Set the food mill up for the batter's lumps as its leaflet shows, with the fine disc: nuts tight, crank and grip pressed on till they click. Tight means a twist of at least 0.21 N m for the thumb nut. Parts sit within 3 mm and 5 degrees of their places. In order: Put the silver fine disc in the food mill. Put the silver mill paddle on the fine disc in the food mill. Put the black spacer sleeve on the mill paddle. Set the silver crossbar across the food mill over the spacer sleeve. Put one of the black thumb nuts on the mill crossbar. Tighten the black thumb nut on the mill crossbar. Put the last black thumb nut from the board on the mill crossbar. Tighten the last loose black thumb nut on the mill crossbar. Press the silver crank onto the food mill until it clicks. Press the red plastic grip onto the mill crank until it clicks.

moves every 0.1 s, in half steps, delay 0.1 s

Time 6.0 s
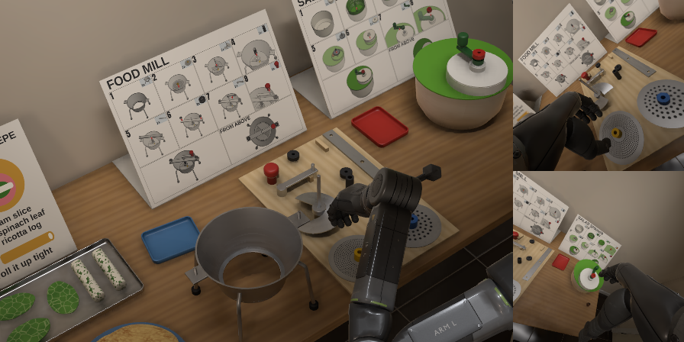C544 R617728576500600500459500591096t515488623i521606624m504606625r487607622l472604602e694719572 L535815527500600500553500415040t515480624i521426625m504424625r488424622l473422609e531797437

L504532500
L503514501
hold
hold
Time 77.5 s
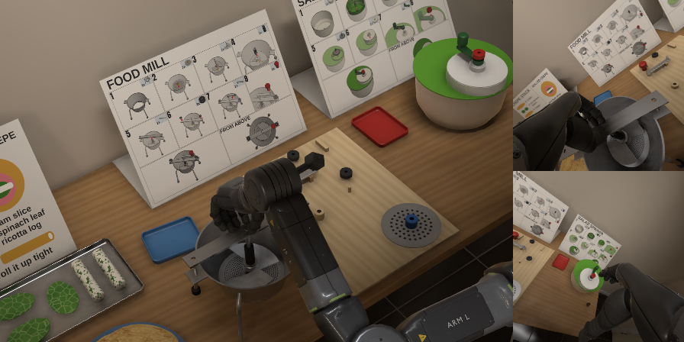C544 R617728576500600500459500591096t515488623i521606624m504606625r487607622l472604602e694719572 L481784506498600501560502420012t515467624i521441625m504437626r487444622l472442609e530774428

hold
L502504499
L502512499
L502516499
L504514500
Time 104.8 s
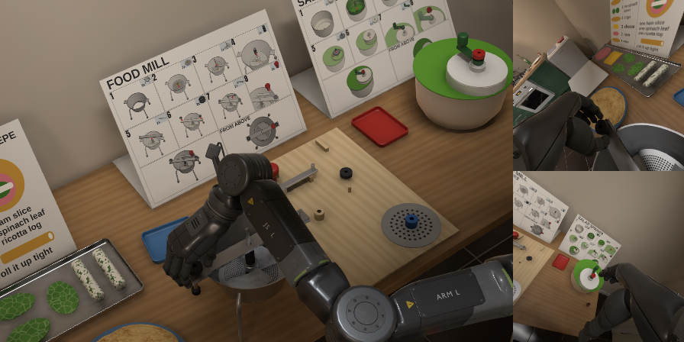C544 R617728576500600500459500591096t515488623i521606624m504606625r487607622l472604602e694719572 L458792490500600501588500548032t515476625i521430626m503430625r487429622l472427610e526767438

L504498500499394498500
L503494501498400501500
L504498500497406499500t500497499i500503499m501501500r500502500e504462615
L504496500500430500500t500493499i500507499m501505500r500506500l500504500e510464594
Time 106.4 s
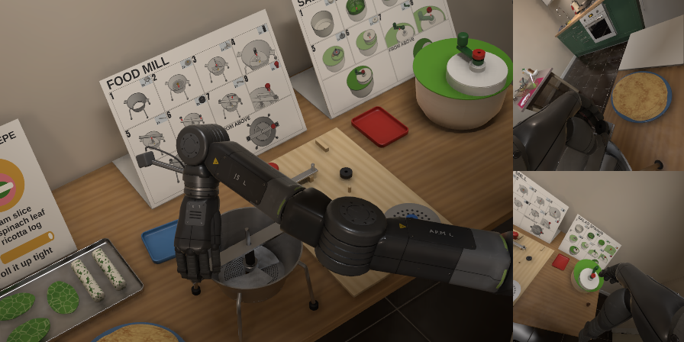C544 R617728576500600500459500591096t515488623i521606624m504606625r487607622l472604602e694719572 L458792490500600500523500597022t515472624i521434625m504436625r487439622l472437610e525750467

L502498499500598500500t501488497i500506499m500503499e500552395
L502498499500606500500t501487497
L502498499501606502500i500507498
L502498499501608502500t500487497
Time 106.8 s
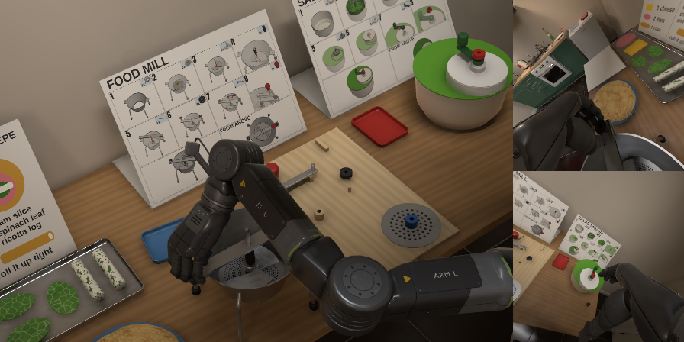C544 R617728576500600500459500591096t515488623i521606624m504606625r487607622l472604602e694719572 L458792490500600500581500558021t515471624i521434625m504436625r487439622l472437610e525759446

L502498499500608500500
L502498499500610500500
L502496499501608502500
L502498499503608501500
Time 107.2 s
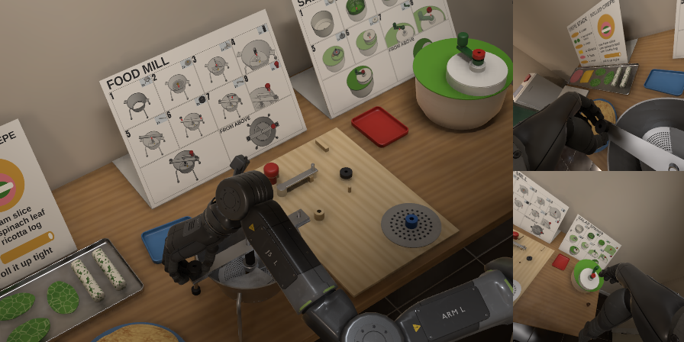C544 R617728576500600500459500591096t515488623i521606624m504606625r487607622l472604602e694719572 L458792490501600499598499482021t515471624i522434625m504436625r487439622l472437610e528773432

L502498499500608500500
L502498499500608500500
L503498501501604502500
L503496501501596502500
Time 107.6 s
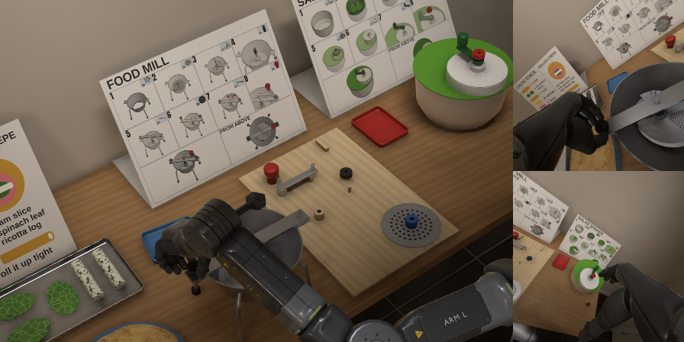C544 R617728576500600500459500591096t515488623i521606624m504606625r487607622l472604602e694719572 L458792490501600499556499417021t515471624i522434625m504436625r487439622l472437610e529775430

L503498501500584500500
L503498501500574500500t500490497
L503496501501554502500t500495499i500503500m500501500
L503496501501524502500t501500500i500499500m500499500
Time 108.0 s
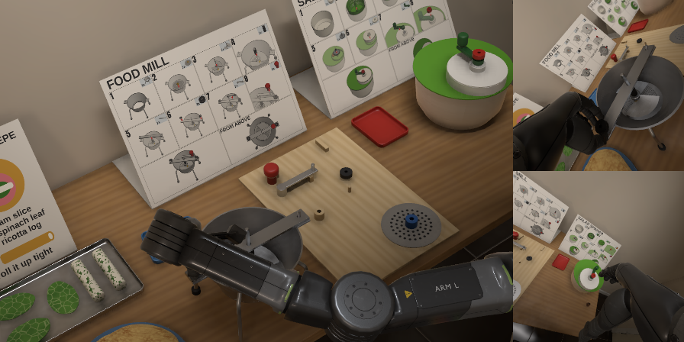C544 R617728576500600500459500591096t515488623i521606624m504606625r487607622l472604602e694719572 L458792490500600500500500400021t514471624i522434625m504436625r487439622l472437610e525763442

L504498500500486500500t500501500r500499500l500499500
L504498500500452500500t500501500i500498500m500498500r500498500l500498500
L503498498500432500500t500501500i500497500m500497500r500497500l500497500
L504496500501418502500t500503500i500496500m500496500r500495500l500495500
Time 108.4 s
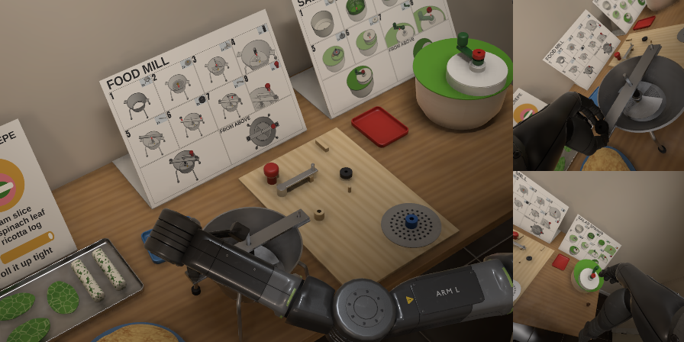C544 R617728576500600500459500591096t515488623i521606624m504606625r487607622l472604602e694719572 L458792490500600500517499401025t514474625i522432625m504434625r487438622l472436610e526764440

L503496501501406502500t500504500i500498500m500496500r500495500l500495500
L503496501501396502500r500493500l500493500
L503496501500394500500t501501500
L503496501500396500500
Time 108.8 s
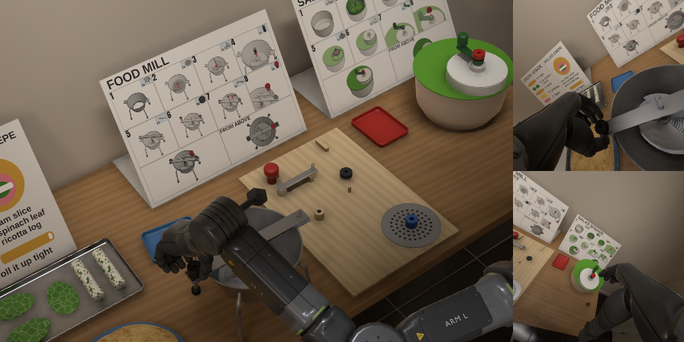C544 R617728576500600500459500591096t515488623i521606624m504606625r487607622l472604602e694719572 L458792490500600500577500437032t514477625i522430625m504430625r487431622l472429610e530775429

L503498501500396500500i499500500
L503498501500394500500
L501496502500394500500
L501496502500396500500e480448564
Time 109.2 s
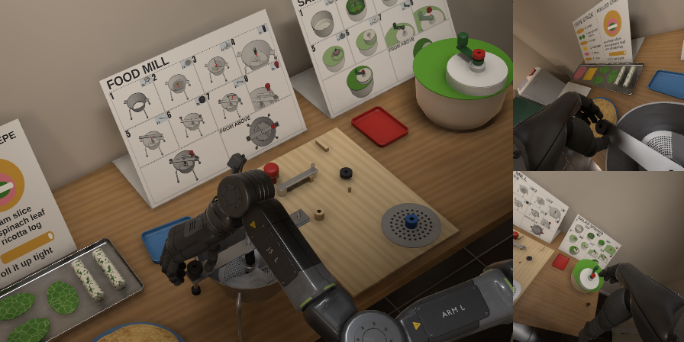C544 R617728576500600500459500591096t515488623i521606624m504606625r487607622l472604602e694719572 L458792490500600500600500509032t515477625i521430625m504430625r487429622l472427610e528772432

Re499494498 L502498499500396500500e481440572
L503498498499396498500
L503496498499396498500
L503496501497400499500e496454605
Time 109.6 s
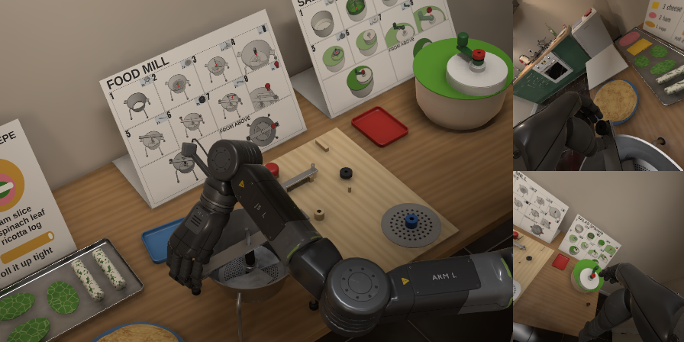C544 R617728576500600500459500591096t515488623i521606624m504606625r487607622l472604602e694719572 L458792490500600501565499576032t515477625i521430625m504430625r487429622l472427610e524761446

L503498501497408499500e502460611
L503494498500424500500t500494500i500504500m500505500r500506500l500504500e507468601
L504494500501450502500
L503494498501474502500t500494500i500504500m500505500r500506500l500505500e506488545
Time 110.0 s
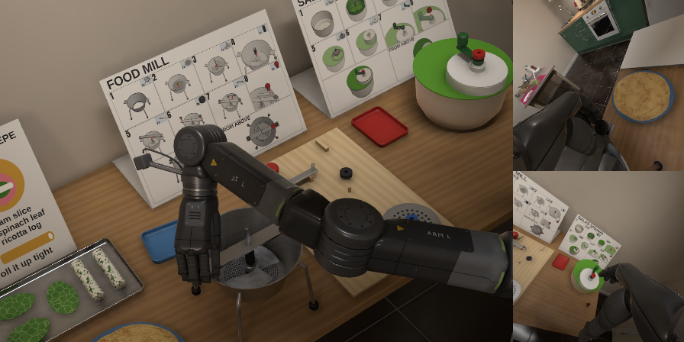C544 R617728576500600500459500591096t515488623i521606624m504606625r487607622l472604602e694719572 L458792490500600500508500600027t515474625i521432625m504432625r487432622l472429610e524752469

L503498498500488500500i500504500m500505500r500506500l500506500
L503496498500494500500t500499499i500499500m500505500r500506500l500506500
Lt500496499i500501500m500501500r500503500l501505500
Lt501490497i500503499m500500499
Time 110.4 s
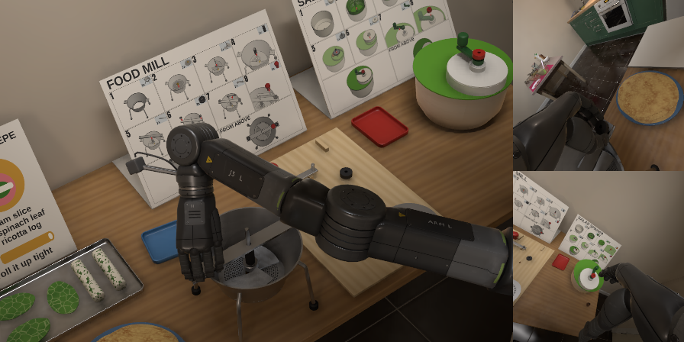C544 R617728576500600500459500591096t515488623i521606624m504606625r487607622l472604602e694719572 L458792490500600500499500600023t515473625i521433625m504437626r487440622l472436610e525751475

Lt501487497i500505499m500501499
Lt501490498i500504499
Lt501490498i500505499m500503499
hold
L504496495
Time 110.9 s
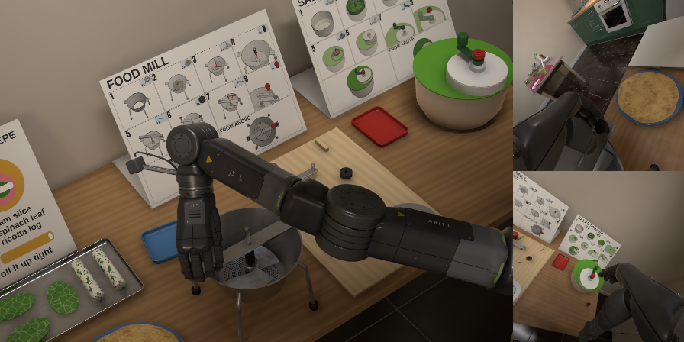C544 R617728576500600500459500591096t515488623i521606624m504606625r487607622l472604602e694719572 L458792490500600500499500600021t514471624i521434625m504436625r487440622l473438610e525751475

hold
Lt502488497
Lt502487497i500506499
Lt502486496i500506498m501503499
L504498495500504500500
L501498495500526500500
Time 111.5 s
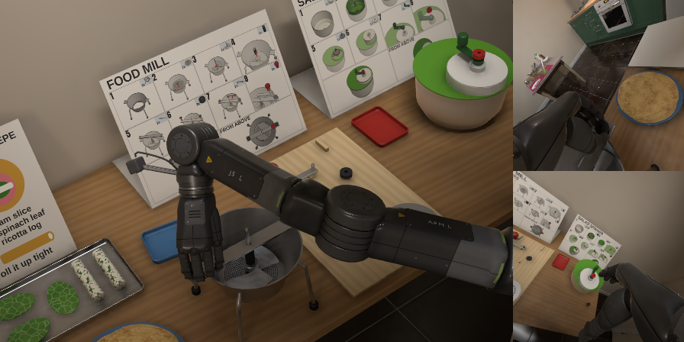C544 R617728576500600500459500591096t515488623i521606624m504606625r487607622l472604602e694719572 L458792490500600500499500600021t515471625i521434625m504436625r487440622l473438610e525751475

L501496495498554501500
L504498495500570500500
L504498495500586500500
L502498496500598500500e501556394
